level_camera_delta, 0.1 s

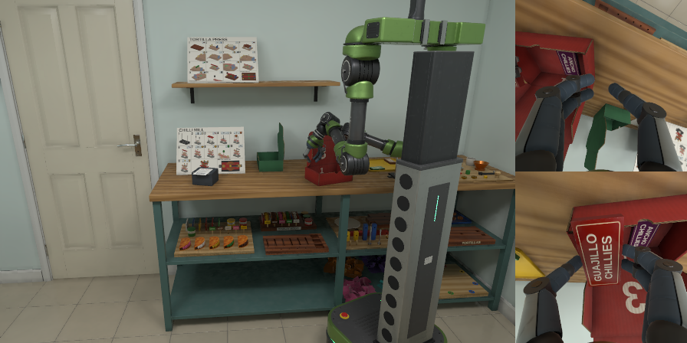R 491 546 1927, -17 88 45, -93 1 -38, 51, tips 0 -34 145, 12 35 146, -12 34 147. L 290 502 1821, -1 92 40, -94 13 -32, 20, tips 0 19 146, 12 -18 146, -12 -17 146. Base. Camera 1542, 0 30 95, 100 1 0

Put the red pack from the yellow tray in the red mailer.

R480500491504499503485t500509499i500493499m500492499 L499500500500500500500t500500500i500501500m500500501 B500500500
